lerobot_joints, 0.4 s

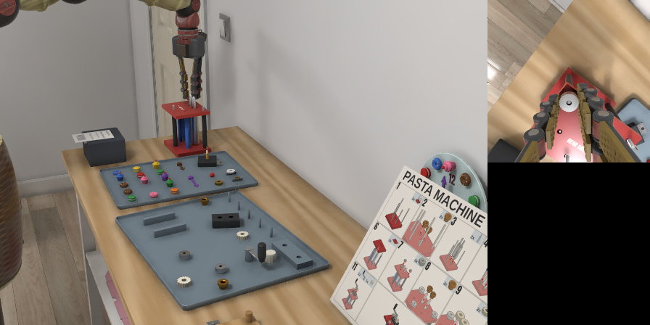R joints -14 63 9 37 0 70 166, 840 210 164, 0 0 -100, 48 -88 0, 22. Torso joints 311. Base. Camera -209 -1566 745, 54 76 -37, 81 -58 -1
{"j1.pos": -14.4, "j2.pos": 63.3, "j3.pos": 9.4, "j4.pos": 37.1, "j5.pos": 0.0, "j6.pos": 69.8, "j7.pos": 165.6, "grip.pos": 17, "t1.pos": 311.2, "forward.pos": 0.0, "left.pos": 0.0, "turn_left.pos": 0.0}

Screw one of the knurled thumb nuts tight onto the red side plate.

{"j1.pos": -14.5, "j2.pos": 63.5, "j3.pos": 9.3, "j4.pos": 37.0, "j5.pos": 0.0, "j6.pos": 70.0, "j7.pos": 165.7, "grip.pos": 28, "t1.pos": 311.2, "forward.pos": 0.2, "left.pos": 0.0, "turn_left.pos": 0.0}
